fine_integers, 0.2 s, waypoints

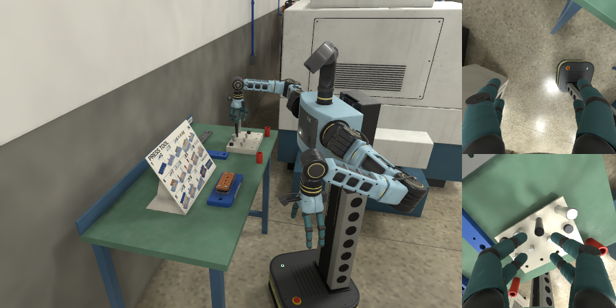R 300 -584 1013, 0 -1 -100, -83 -56 0, 35, tips 19 -25 131, 19 26 131, -19 26 131, -19 -27 131. L 299 480 1081, 0 0 -100, 0 -100 0, 112, tips 19 66 131, 19 -66 131, -19 -66 131, -19 66 131. Base. Camera 635 1180 1738, -14 -87 -47, -98 17 -3
29999,-58381,101330,27715,-14665,19,3465,1897,-2525,13124,1857,2560,13149,-1857,2564,13149,-1857,-2718,13149,29876,48020,108107,-31408,4,27,11170,1859,6608,13105,1857,-6608,13104,-1857,-6607,13105,-1857,6610,13104,0,0,0

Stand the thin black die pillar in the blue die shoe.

29967,-58392,100902,27716,-14670,17,1581,1897,-2057,12970,1857,1623,12851,-1857,1627,12850,-1857,-1710,12851,29876,47994,108118,-31418,3,32,11170,1859,6610,13104,1857,-6608,13104,-1857,-6608,13104,-1857,6614,13101,4,-2,-1
